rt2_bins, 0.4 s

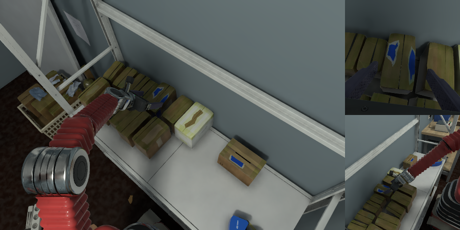R 660 412 171, 64 5 -76, 9 -100 1, 105. Camera 307 -139 1095, 33 38 -86, 66 -75 -8

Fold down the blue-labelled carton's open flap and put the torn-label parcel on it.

0 128 132 127 128 128 129 45
